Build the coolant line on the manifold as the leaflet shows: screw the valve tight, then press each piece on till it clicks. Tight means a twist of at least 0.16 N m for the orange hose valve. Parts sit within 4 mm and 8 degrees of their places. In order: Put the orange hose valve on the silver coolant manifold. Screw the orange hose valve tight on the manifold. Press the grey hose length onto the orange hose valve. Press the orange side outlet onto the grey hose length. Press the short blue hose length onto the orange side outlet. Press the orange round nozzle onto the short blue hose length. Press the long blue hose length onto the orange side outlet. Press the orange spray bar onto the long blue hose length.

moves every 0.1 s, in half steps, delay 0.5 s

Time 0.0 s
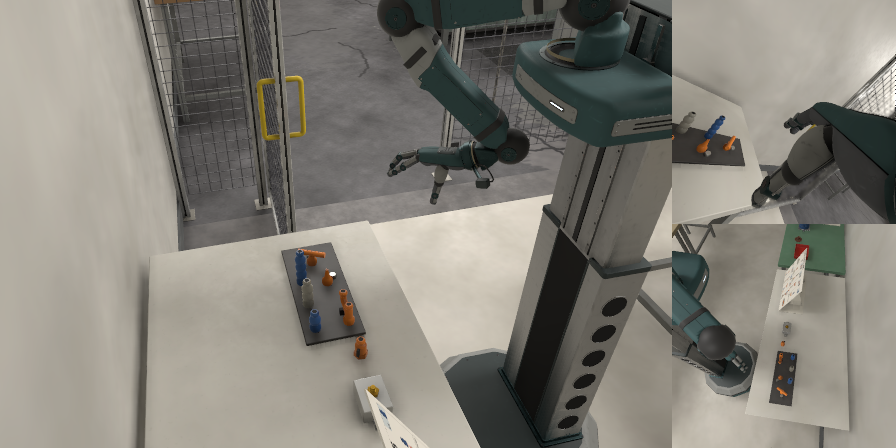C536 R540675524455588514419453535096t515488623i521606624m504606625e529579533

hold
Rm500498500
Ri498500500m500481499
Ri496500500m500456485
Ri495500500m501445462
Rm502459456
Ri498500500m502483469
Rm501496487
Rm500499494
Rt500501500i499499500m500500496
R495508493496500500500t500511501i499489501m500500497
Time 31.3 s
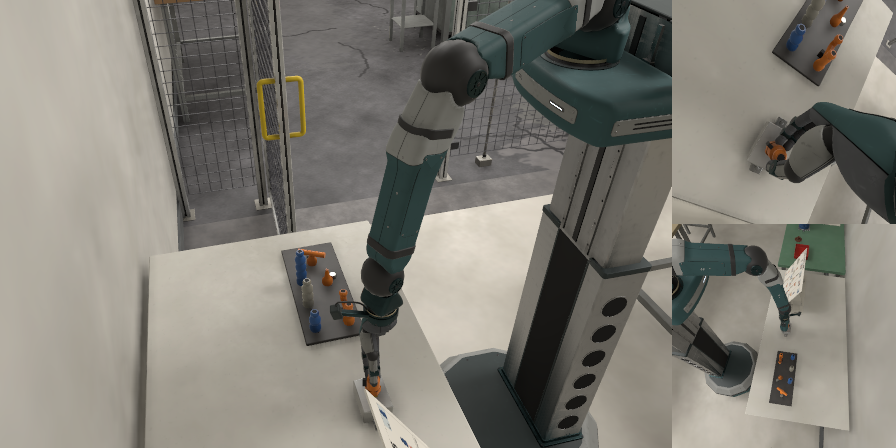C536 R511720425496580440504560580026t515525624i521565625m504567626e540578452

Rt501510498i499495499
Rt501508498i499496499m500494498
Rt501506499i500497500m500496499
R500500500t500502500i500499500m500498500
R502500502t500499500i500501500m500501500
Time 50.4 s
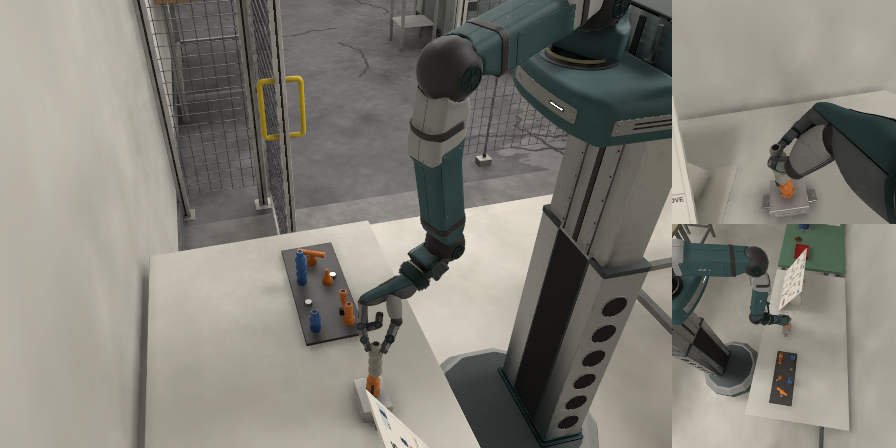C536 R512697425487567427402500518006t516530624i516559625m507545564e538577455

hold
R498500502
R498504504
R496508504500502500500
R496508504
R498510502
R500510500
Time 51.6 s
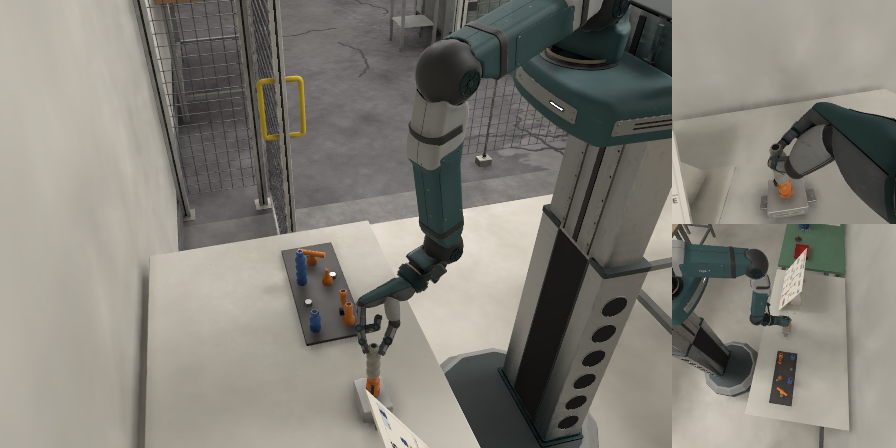C536 R511699426486566427402500518006t516531624i516559626m507544565e538579455

R500512500i501494498
R502516500t499507498i500493498
R502518500t499509497i501492497m500501499
R502522502t498510497i501491497
R502526502t498511497i501488496m500501498
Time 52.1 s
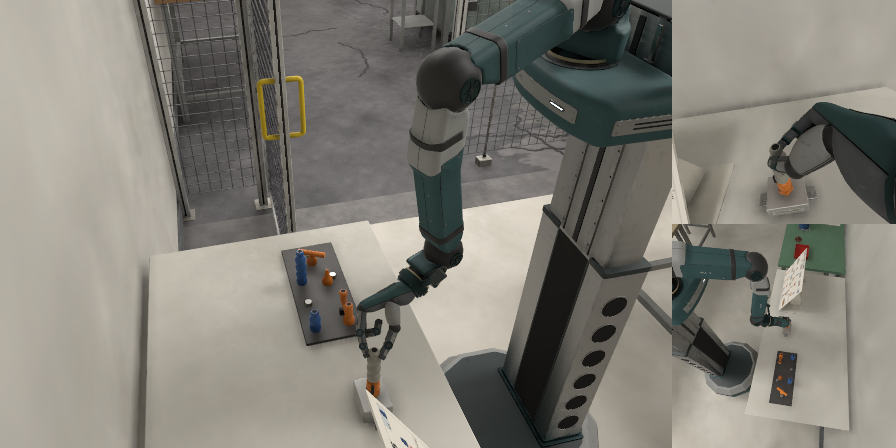C536 R511702426486566426402500518006t516531624i516559626m507544565e539582456

R500498500500500498500t498512497i501487496
hold
hold
Rt501512497
hold
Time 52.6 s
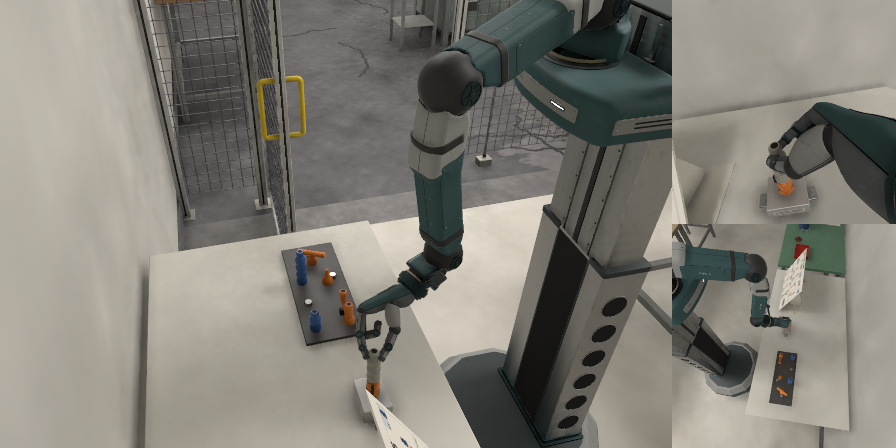C536 R511703425485565426402499518006t519531624i517559625m507545564e539584456

hold
R502500500502500498500
R502498502
hold
hold
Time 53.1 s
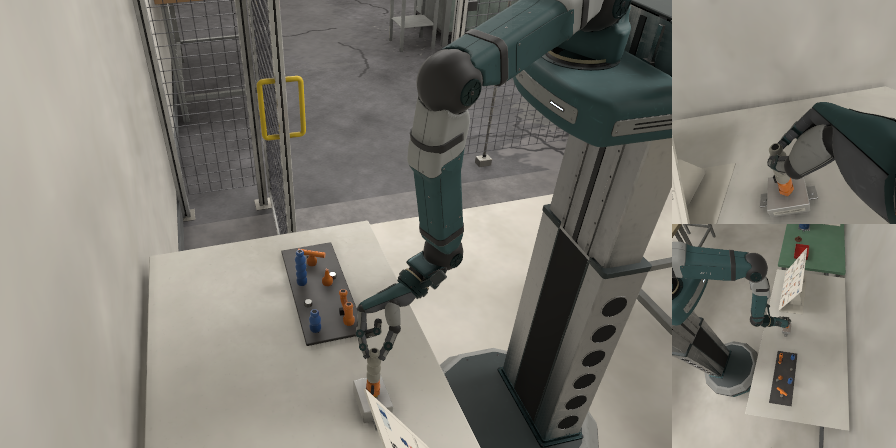C536 R511702425486566426402500518006t516531624i516558625m507545563e539583456

Rt501509498i501490497
Rt500503499i500497499
Rt500499500i500501500
Rt500497500i500503500
Rt500496500i500504500
hold
Rt501500500
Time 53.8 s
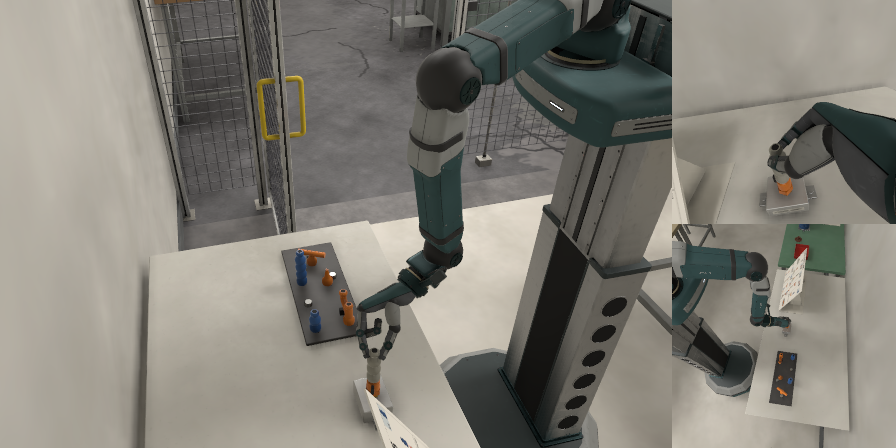C536 R511702426486566426402500518006t516531624i516559626m507545563e539582456

Rt500501500i500503500m500499504
R500498502t499497500i499507500
R503488512500502500500t499495500i500507500m499499508
R506478527502504500500t499495500i500505500m499500505
R504478541510500505500m500501504
R502482546519496508500m500500502
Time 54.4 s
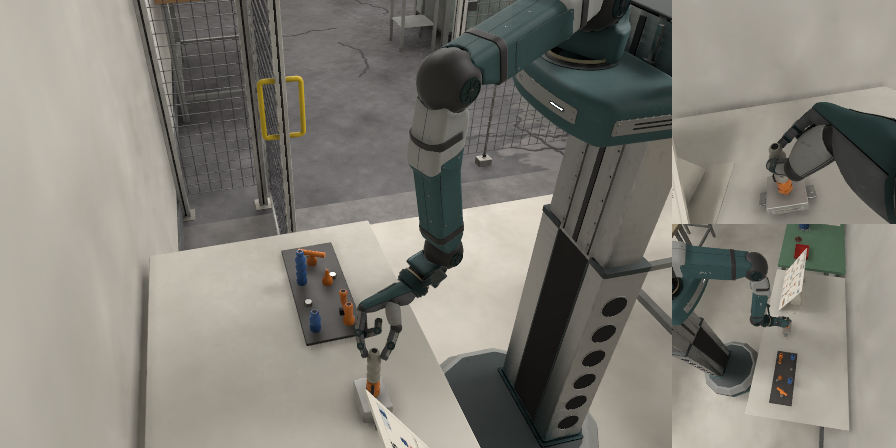C536 R511702426486566427402500518012t516527624i516564626m507545563e539582456

R498496542525492508500m500500502
R497508534529488511500m500500502
R495512530531484511500m500500502
R495512530531484509500
R495512530531484509500m500500501
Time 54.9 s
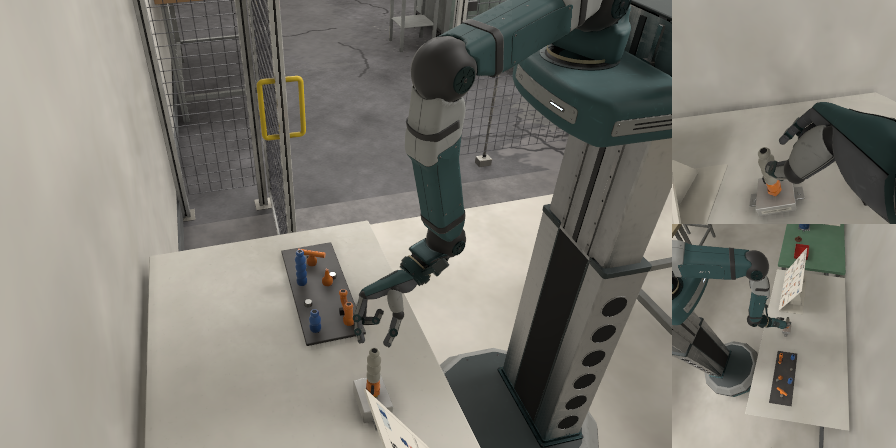C536 R512698432484570430402497519020t515523624i516571626m506544571e537578458

R495514532532484507500m500500501
R493514532532482507500
R493514530532482507500
R493512530530482507500
R495512530530482507500
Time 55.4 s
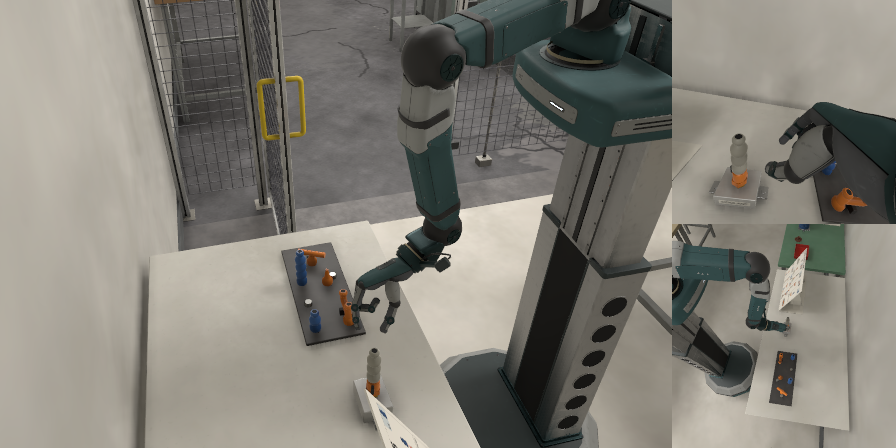C536 R511701442485585449401485504020t515522624i516571626m506544573e533575463

R495514532530480507500
R495514532532480505500
R493514530530480505500
R493514530530480505500
R495514532530478505500
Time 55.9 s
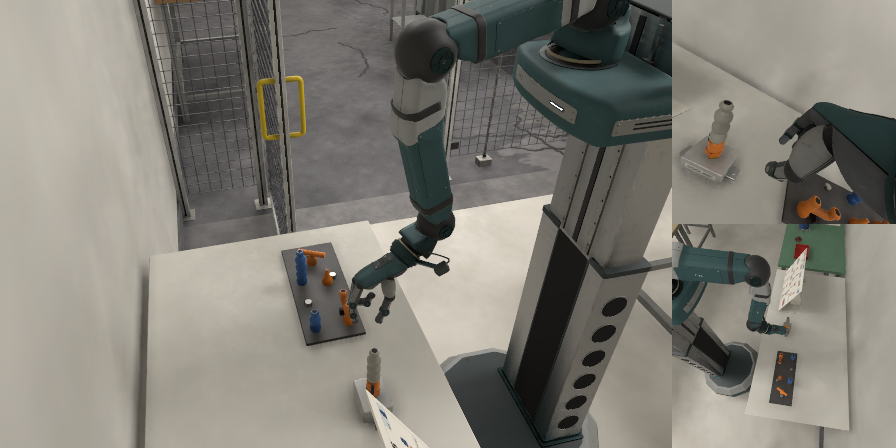C536 R510705451485595473404480483020t515522624i516571626m506544574e531574467

R495514532530478503500
R495516532528478503500
R495516530528478503500
R495516530528478503500
R497514532526478502500
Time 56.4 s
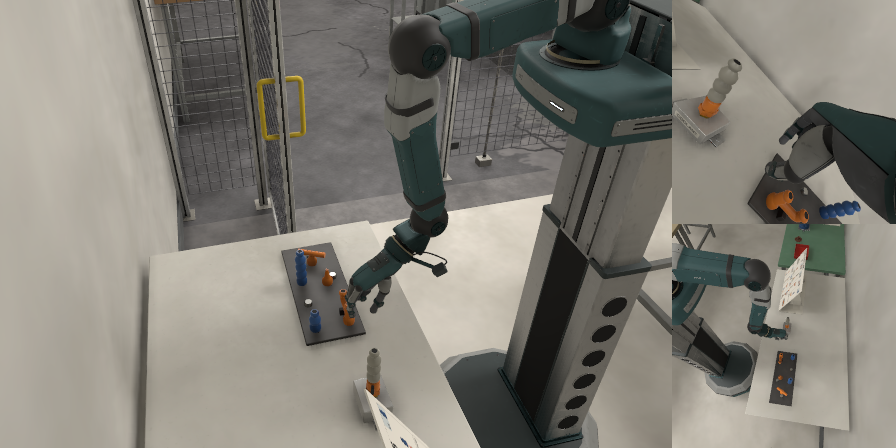C536 R508709460483598497410483460020t515522624i516571626m506544574e529574471

R497512528522482502500
R498510520516486499500
R497506512510492501500
hold
hold
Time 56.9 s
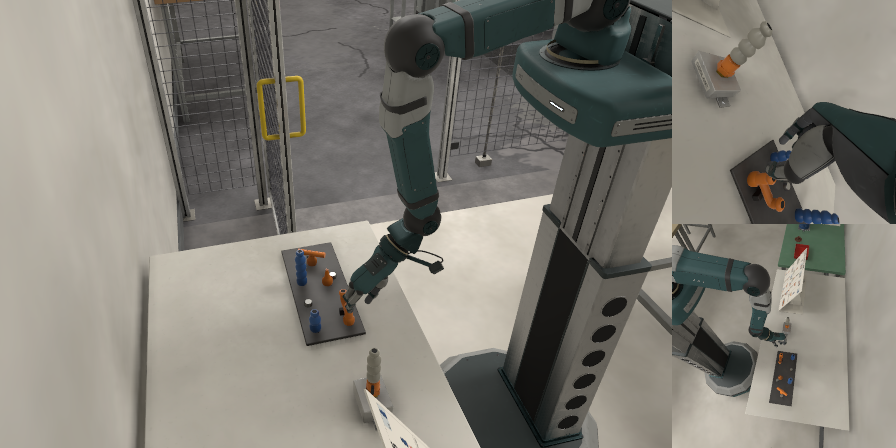C536 R507713468478596518421494439020t515522624i516571626m506544574e528576475

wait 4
R495514508500502500500
R489528515500504498500
R484538519500506498500
R484540519500506500500t500505500i500494500
R486536519500506500500
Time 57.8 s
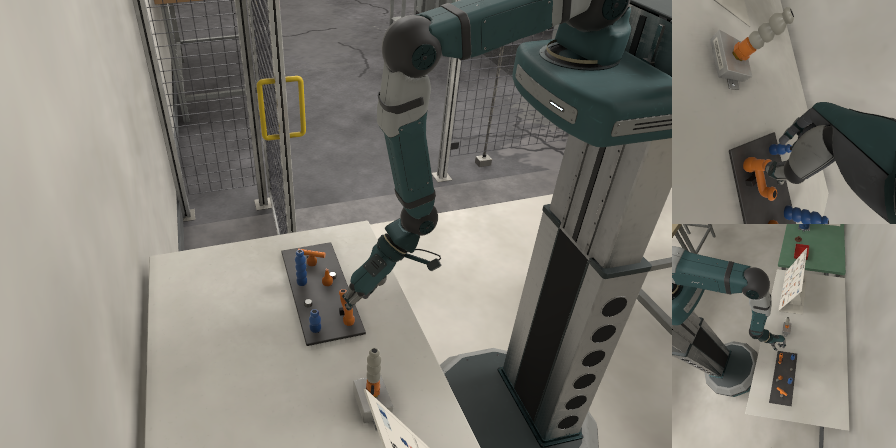C536 R506715472475593526427500432020t515522624i516571626m506544574e527577478

R489526515t500505500i500493499
R493514507500502502500t500504500i500493499
R498506504t500504500
Rt500504500i500496500
Rt500504500i500497500
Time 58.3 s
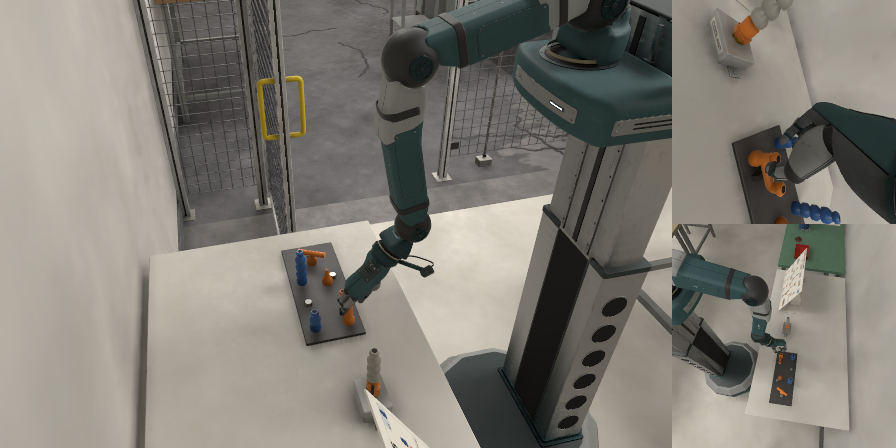C536 R503722476477593527424501435019t515523624i516570626m506544574e527583481

Rt500502500i500501500
Rt500504499i501496499m500500499
Rt500509497i501490497m500500497
Rt501513496i502486495
Rm500500497
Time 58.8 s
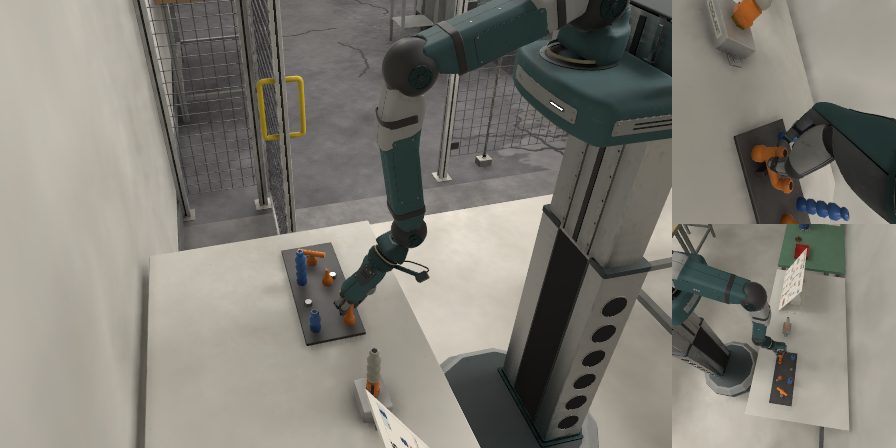C536 R501726478477593528423500437007t515530624i516561625m506544574e528587483

R500500500t501513496i502486495m500500497
R500498500t501514496m500500497
R500480500m500500497
R500462496t501515495m500500497
R504446480500496500500m500500497
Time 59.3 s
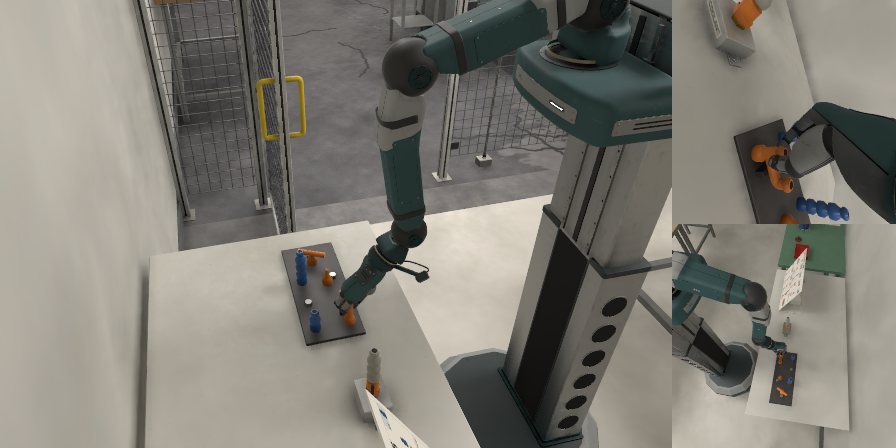C536 R501726478477593528423500437004t515532624i516559625m506544572e528587483

R508436459500490500500m500500497
R512436435500484498500
R515440419500478498500t502514496m500500497
R518442413500476500500
R518444411500478500500
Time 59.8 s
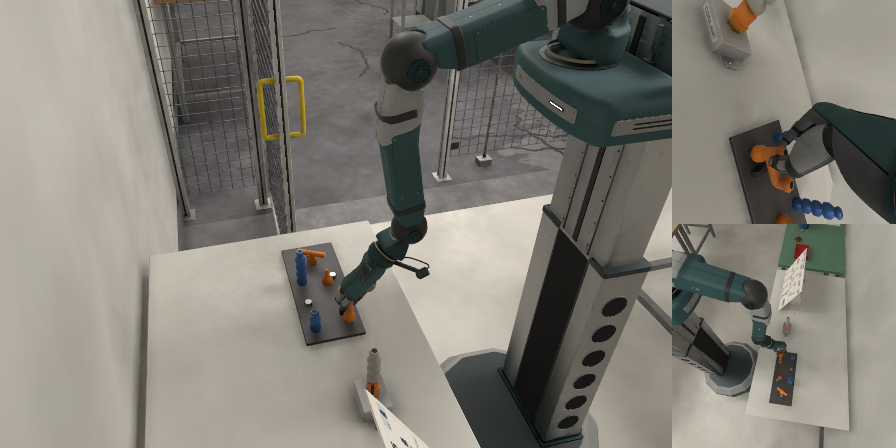C536 R502722477477593528423500436004t515533624i516559625m507544568e527583483

R518444411500478500500
R518444411500478500500
R518444409500480500500
R518444409500480498500
R516446413500482500500
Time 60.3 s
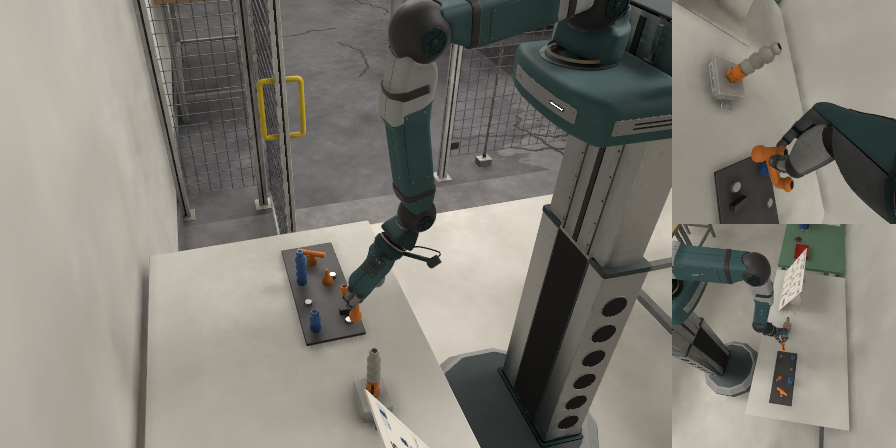C536 R505705461473593524434500425004t515533624i516559625m507544563e529567470

R515454423498484500500
R513476443498488500500
R510494461500492500500
R506502480
R503502492
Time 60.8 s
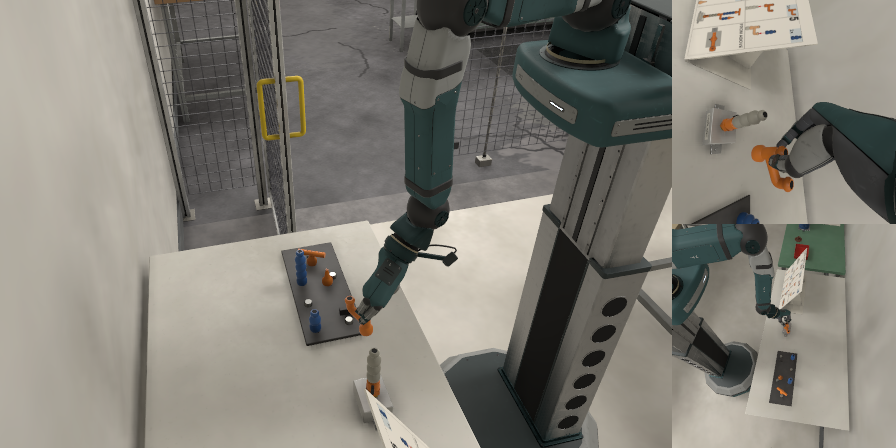C536 R509691437469593519450501414004t515533624i516559625m507544563e538552455

hold
R500500500500500500500
hold
hold
hold
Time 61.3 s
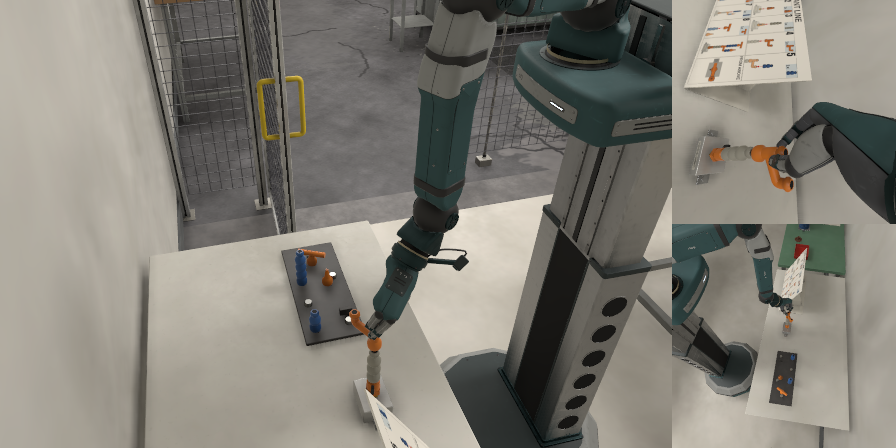C536 R511685424468593515458500409004t515533624i516559625m507544563e544546449

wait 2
R500504500
R500508500
R500510500
R500508500
R502508500
R502510500
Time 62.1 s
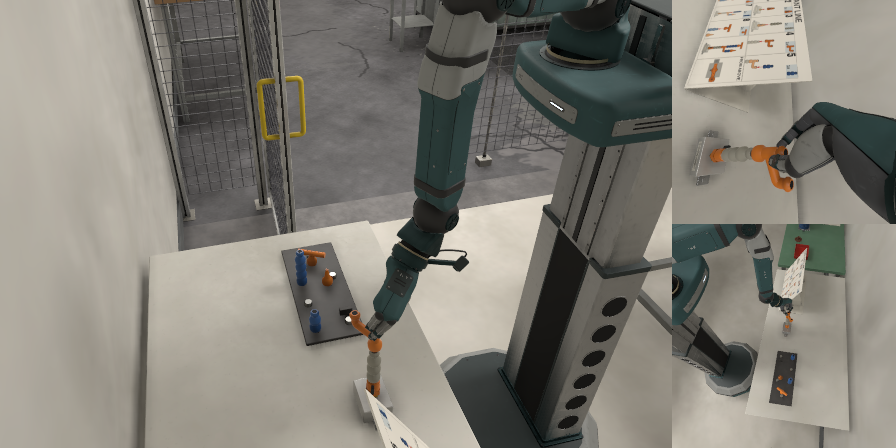C536 R512685424468593515458500409004t515533624i516559625m507544563e544547449

R502512500
R502510500
R500504500497508494500
R498500500493518485500
R496498502490524481500
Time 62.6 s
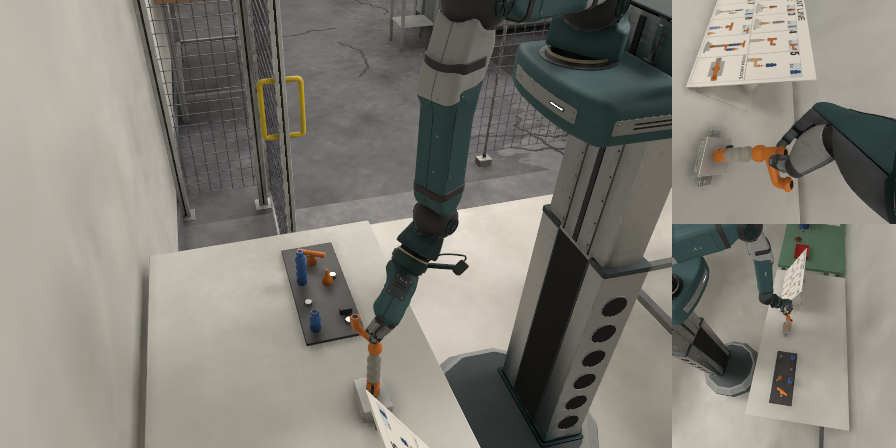C536 R512687424468593515458500409004t515533624i516559625m507544563e544549449

R496498502489526483500
R496498502487526483500
R498498502487528485500
R498500502487528485500
R498500502487528485500
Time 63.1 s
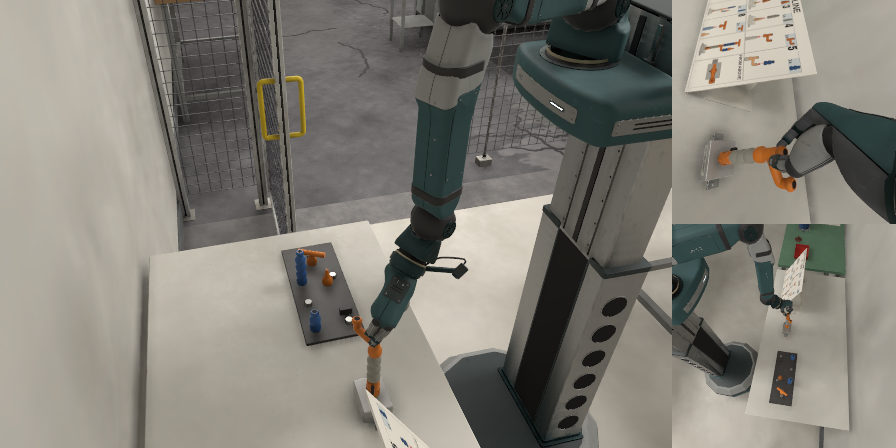C536 R512689424475596514451500413004t515533624i516559625m507544563e543550449

R498500504485528485500
R498500504485530487500
R500500504485530489500
R500500504485526491500
R500500502491516493500
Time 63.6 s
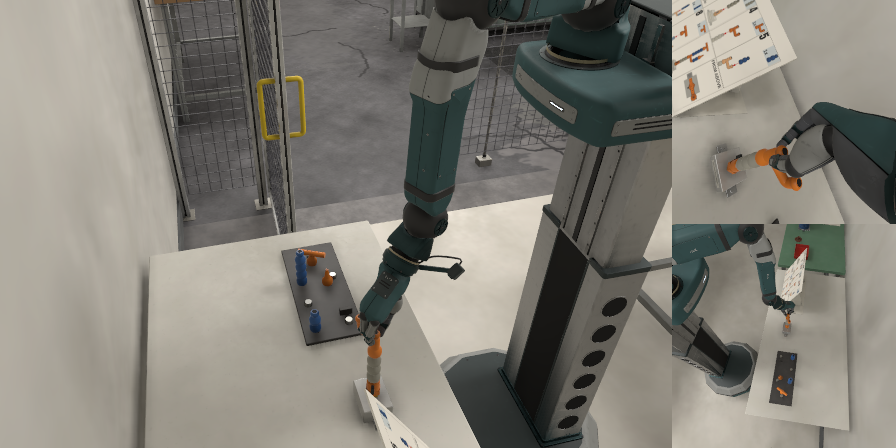C536 R512689424493599507430500428004t515533624i516559625m507544563e542549451

hold
hold
hold
hold
hold
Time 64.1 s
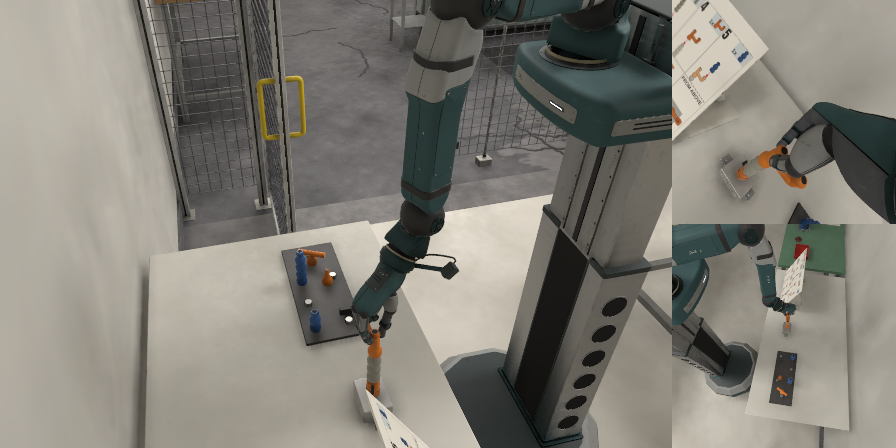C536 R511689424504600494415500448003t515533624i516559625m507544563e541549452

hold
R502502498
R504506498
R504510498t504514496m500501500
R502512500
R502514500
R502518500
R502522500
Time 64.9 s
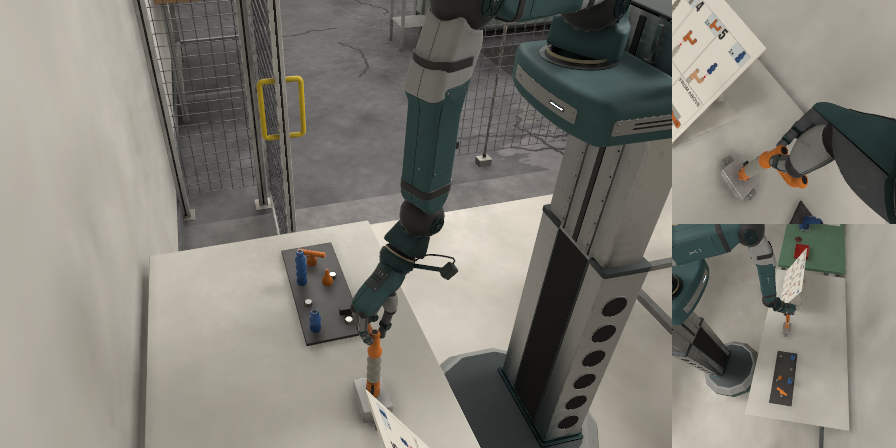C536 R511689424504600493414500448003t515533624i516559625m507544563e541550452

R504526502t501514495
R504530502
R498502498500500500500
hold
hold
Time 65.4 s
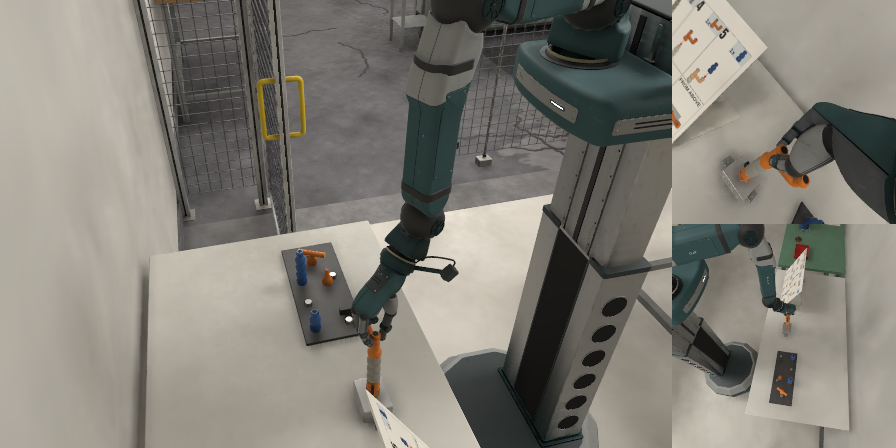C536 R511690424504600493414499448004t515533624i516559625m507545563e541551452

R500502500
hold
hold
R500500500
R500498500
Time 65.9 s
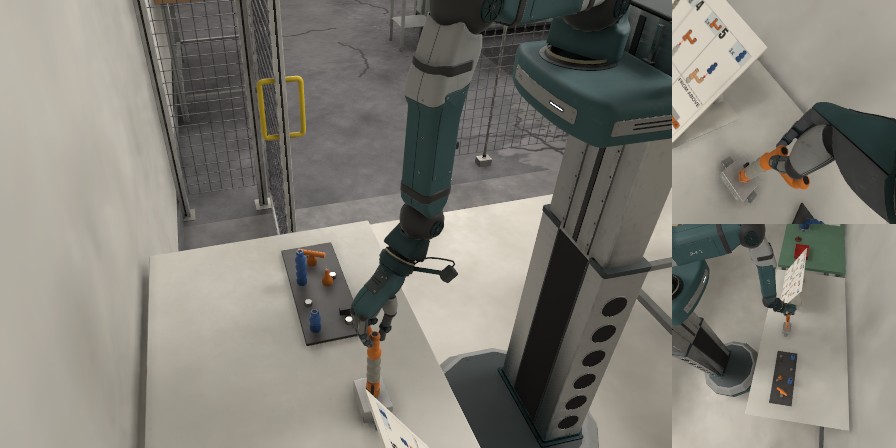C536 R511690423504600493414499448004t515532624i516558624m507545563e541551452

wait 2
Rt501508498i501493498
Rt500499500i500499500
Rt500498500i500502500
Rt500497500i500504500
hold
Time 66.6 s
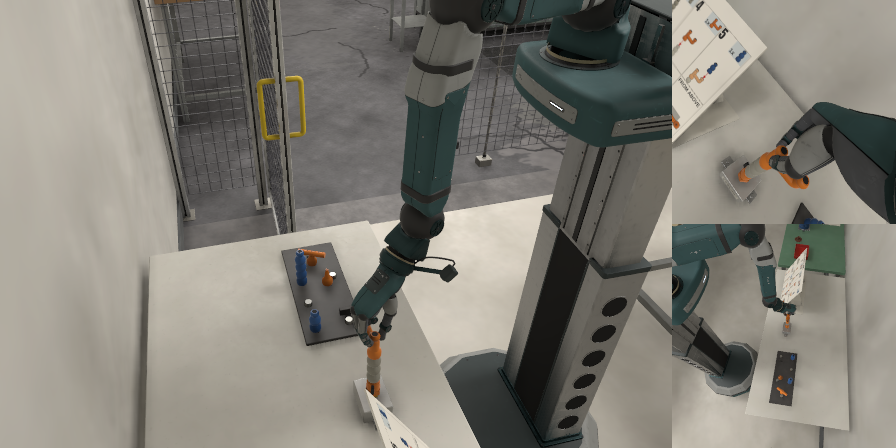C536 R511690423503600493414499448005t515532624i516558625m507545563e541551452

hold
Ri499502500m500500502
Rt500499500i499502500m500501504
R500488502t500494500i499508500m500499505
R500470502m500498508
R495456514498506500500
R489456535492518499500m499500505
R483466553486528499500m499500502
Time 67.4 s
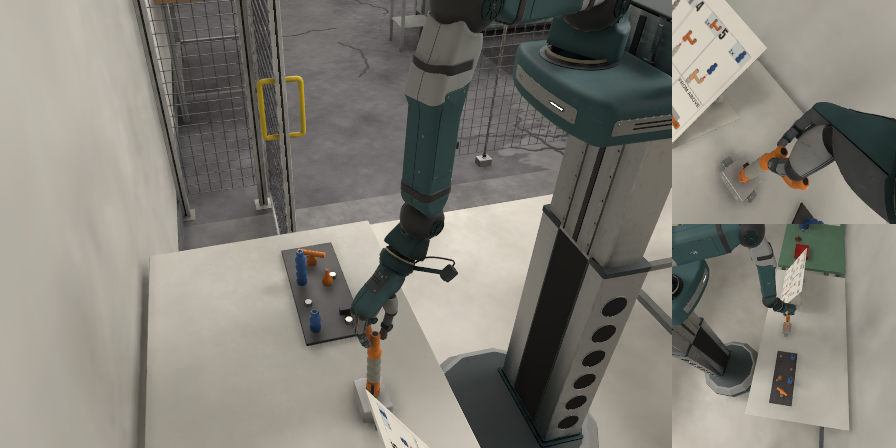C536 R511690423504600493414499448010t515529624i516563625m507545563e541551452

R480484562484532499500m500500502
R480500564484532499500m500500501
R480516562482534500500
R483526561482534500500
R483534561482532500500
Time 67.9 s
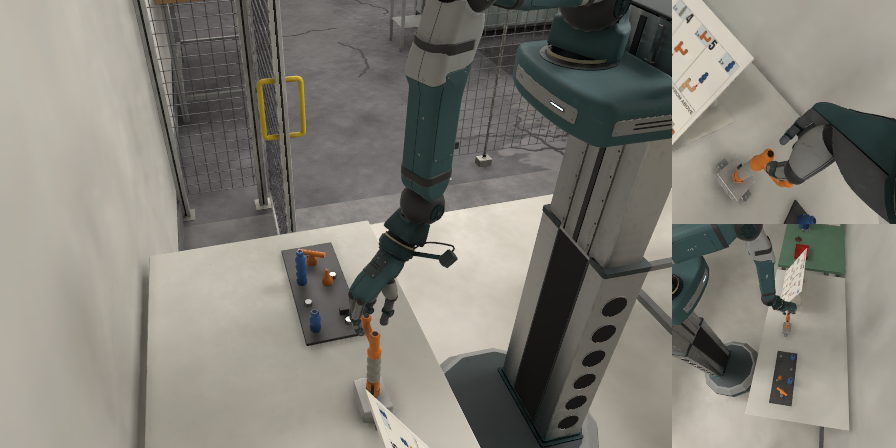C536 R510682427503599490411498453019t515523624i515571625m507543572e541543455

R483538561482532502500
R482542561480532502500
R483546561480534502500
R484550561480532502500
R484550561480532504500
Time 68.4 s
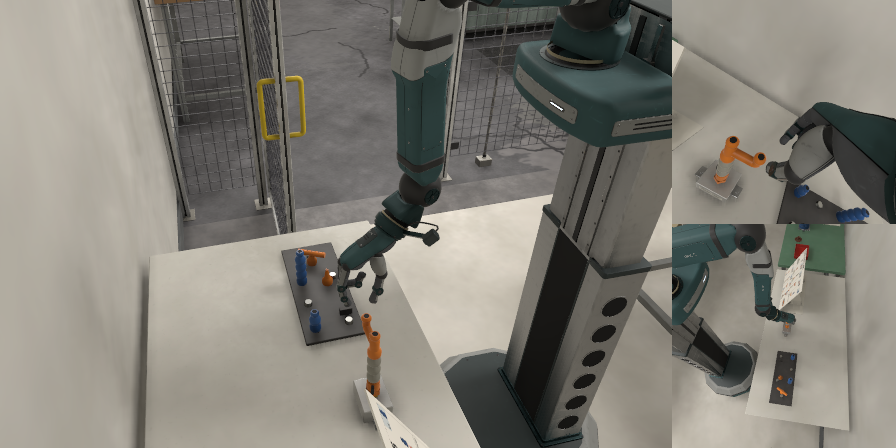C536 R505683442499596474402494483019t515523624i515571625m506543574e534547464

R484550561480532504500
R484550561479532506500
R485550559479532506500
R484552561477532506500
R484550561477532506500
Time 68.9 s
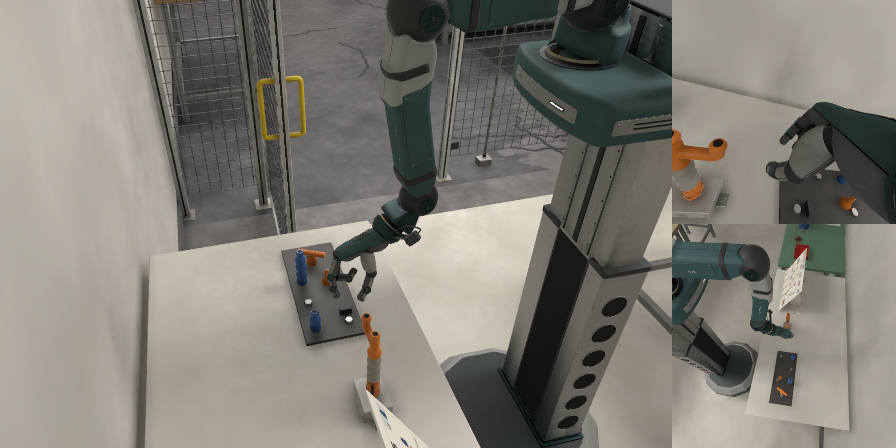C536 R500694456487590459401493514019t515523624i515571625m506543574e527562474

R486550561479530506500
R487548559479528506500
R487542553481524506500
R490532541488518505500
R494520528492512503500
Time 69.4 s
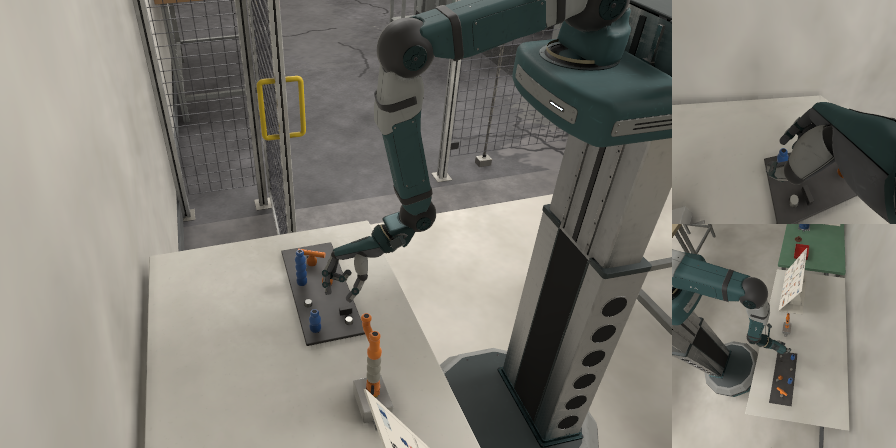C536 R495707471470579447410495544019t515523624i515571625m506543574e526582486

hold
hold
hold
hold
hold
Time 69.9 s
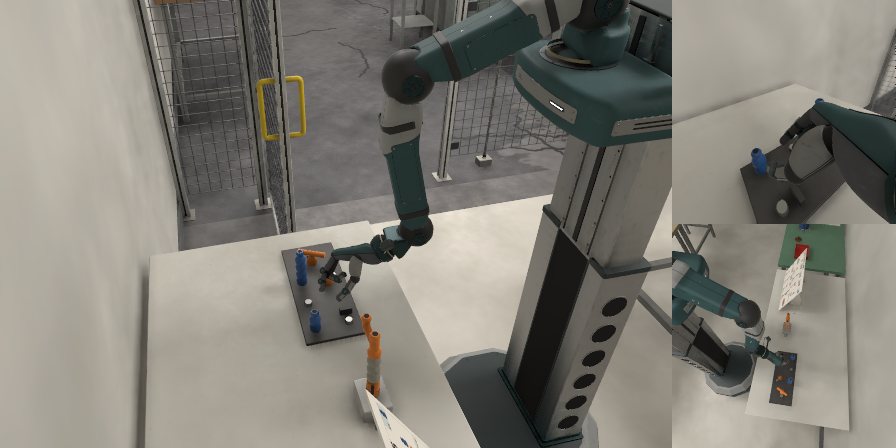C536 R491718484453568443423500564019t515523624i515571625m506543574e529598496

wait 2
R493506491500498500500
R486514481500496502500
R478518472500494502500
R477520470500494500500
R477520470500494500500
R478516472500494500500t500504500i500496500
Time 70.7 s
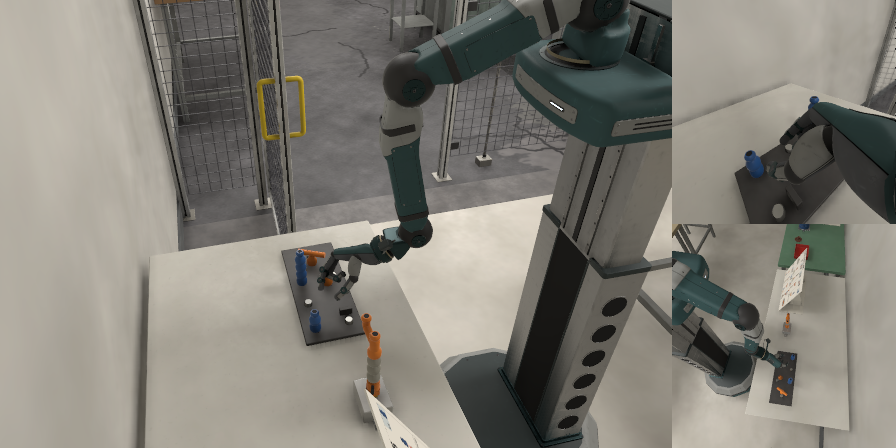C536 R491719486451567443424500566019t515523624i515571625m506543574e530599497

R482514476500494500500
R485510483
R493506491t500503500i500496500
R498502498
Rt500503500i500496500
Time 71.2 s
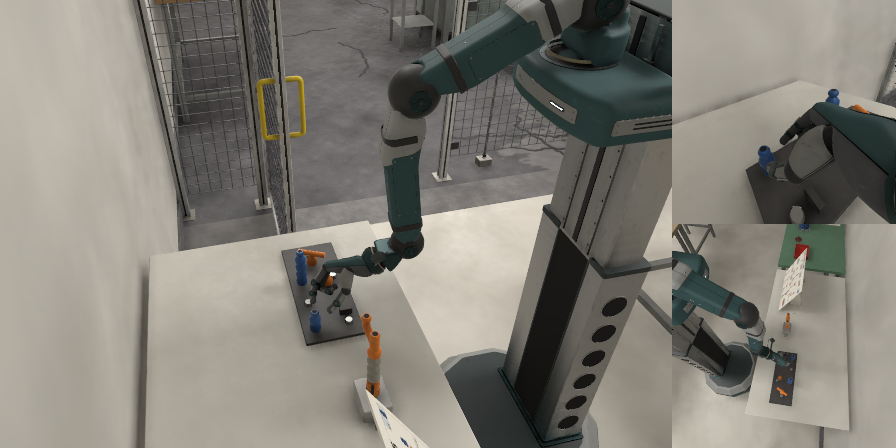C536 R486724479454566441421500562019t515523624i515571625m506543574e532604494

R500500500t500503500i500496500
Ri500496500
Rt500503500i500496500
R500500500t500503500i500496500
Rt500503500i500496500
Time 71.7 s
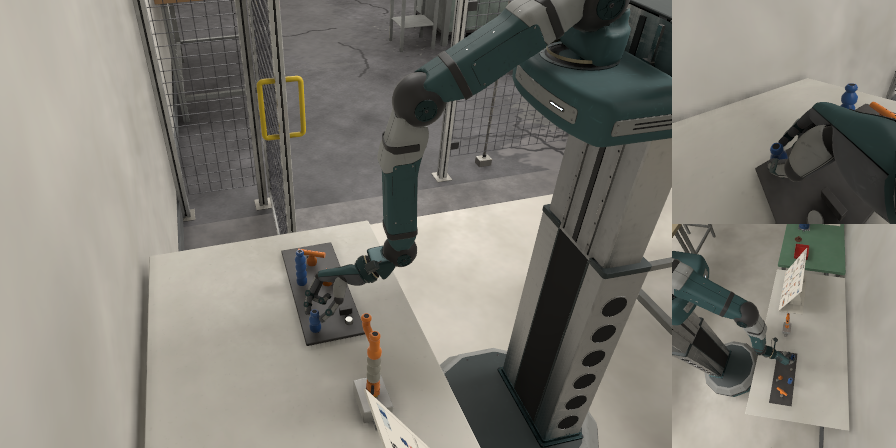C536 R483726475455566439420500559012t515528624i515566625m506543574e534606492

Rt500502499i500497499
Rt501507498i501493497m500500498
R500498500t501512497i502489496m500500497
R500482500i502489496m500500497
R502462498502498500500t501512497m500500497
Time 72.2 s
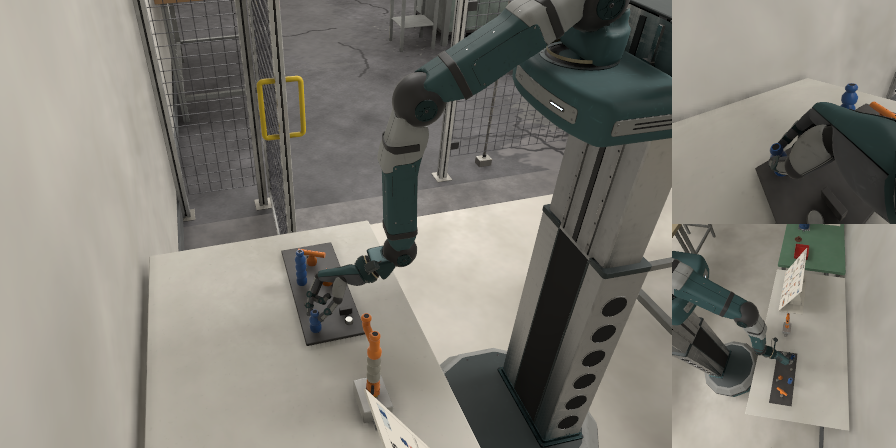C536 R483726475455566439420500559006t515531624i515561626m506543574e534606492

R507442487502496500500i502489496m500500497
R519430472500492500500m500500497
R528424454500490500500m500500497
R537424441500486500500
R542424435498484500500m500500497
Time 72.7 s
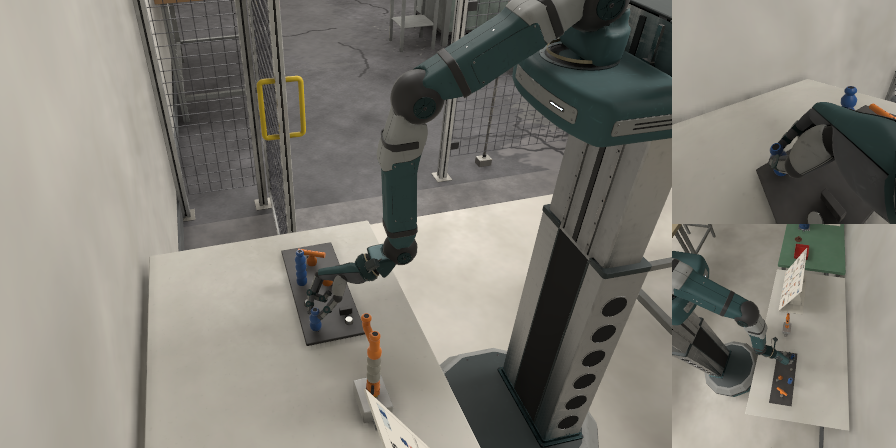C536 R483724475455566440419500559004t515532624i516559625m506544571e533605492

R542426434498484500500
R542426434500482500500t501512496m500500497
R542426434500482500500
R542426432498482500500
R542426434498482500500m500501499
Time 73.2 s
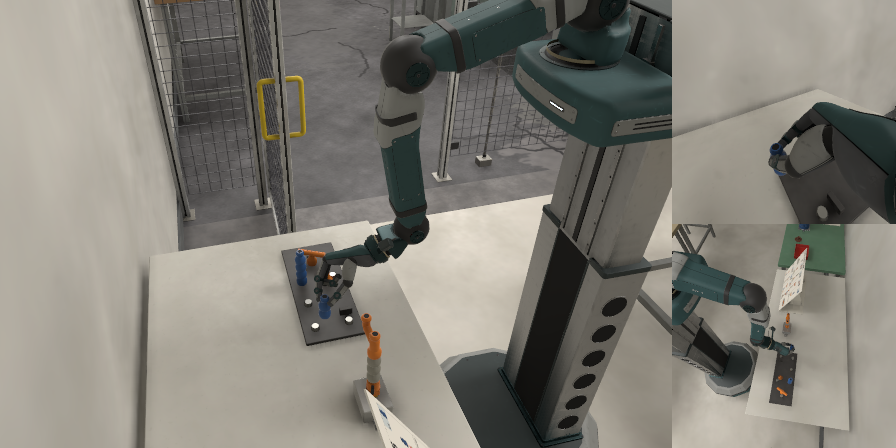C536 R490705465461567436414500552004t515532624i516559625m506544567e527587485

R540430437500482500500
R537440443500484500500
R528464454498488500500
R519488470498492500500
R510498483
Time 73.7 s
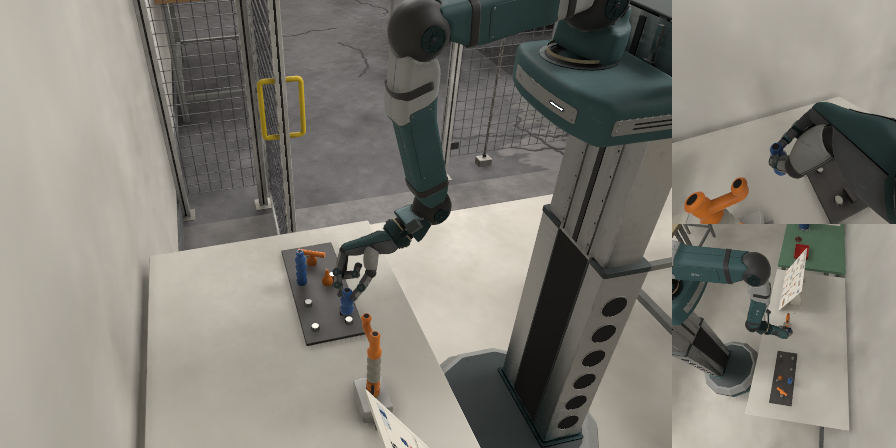C536 R501685449472566431408500538004t515533624i516560625m506544564e528568472

R505500492500498500500
hold
hold
hold
hold
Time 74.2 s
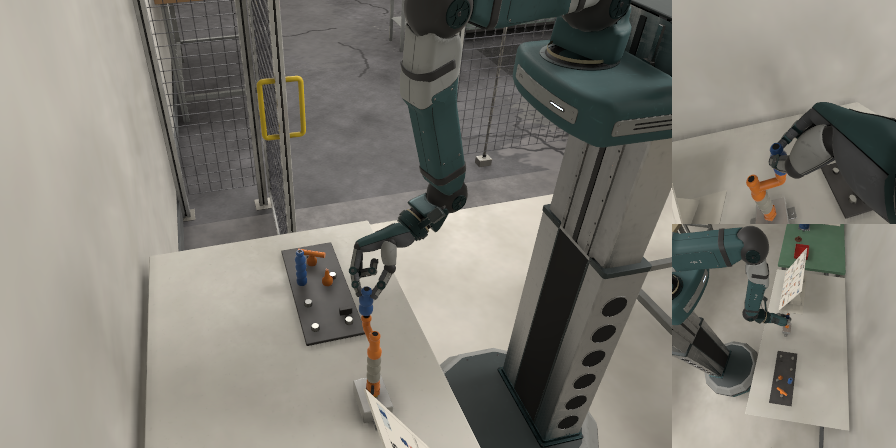C536 R509675438479566428404500528004t515533624i516560625m506545563e533556462

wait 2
R500502500
R500506500
R500508502
R498508502
R500510502
R500510500
R500510500
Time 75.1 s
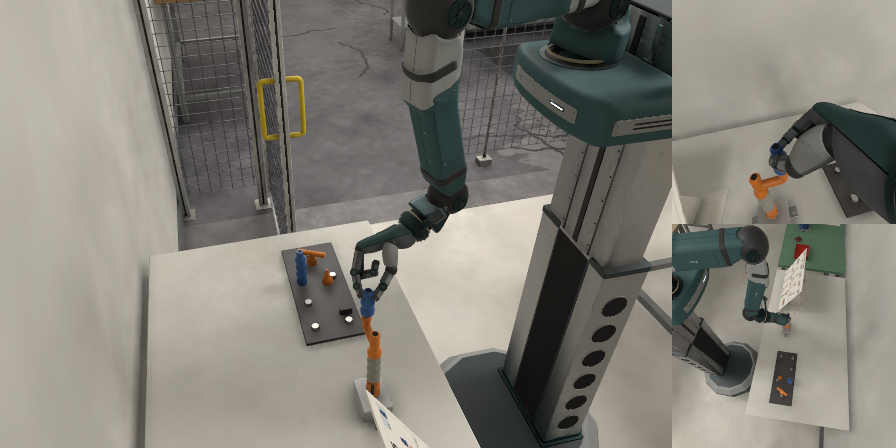C536 R509675437480566428404500527004t515533624i516560625m506545563e534556462

R500510500
R500512500
R500512500
R500512500t502511497i501489497
R502512502
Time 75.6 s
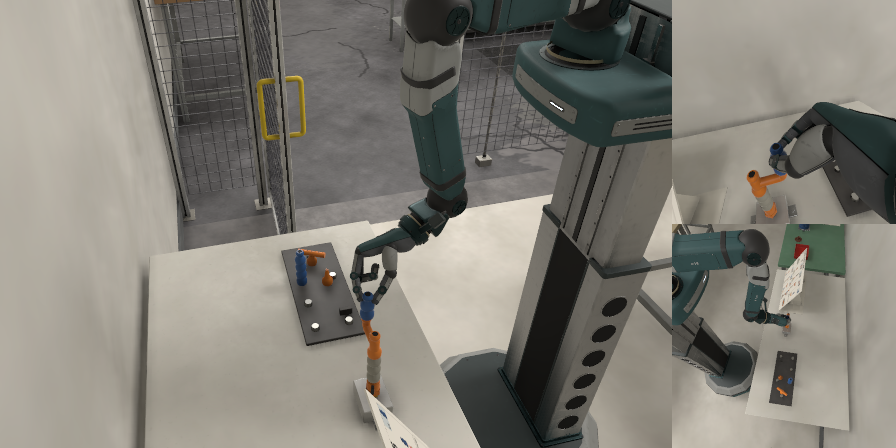C536 R509678437480566428404500527004t515533624i516560625m506545563e533558462

R502516500
R500520500
R502522500t499511497i501488496
R498500498500500500500
R500500498
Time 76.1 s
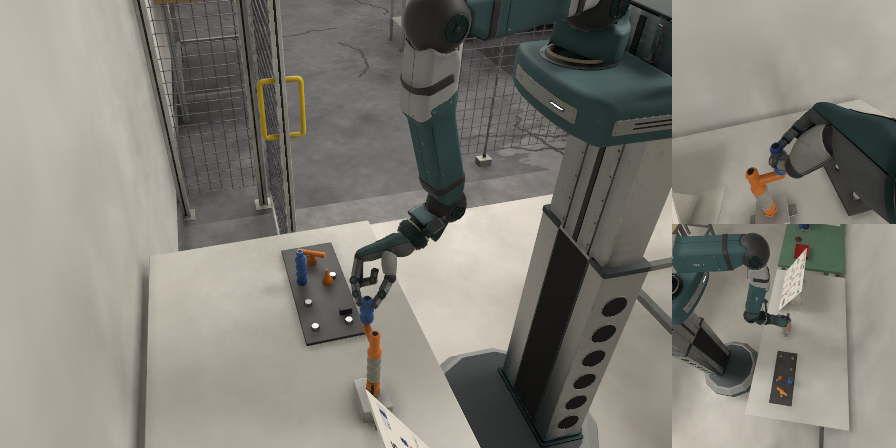C536 R509680437479566428404500527004t516533624i516560625m506545563e533561462

hold
R502504500502500498500
hold
hold
R502502498500500498500
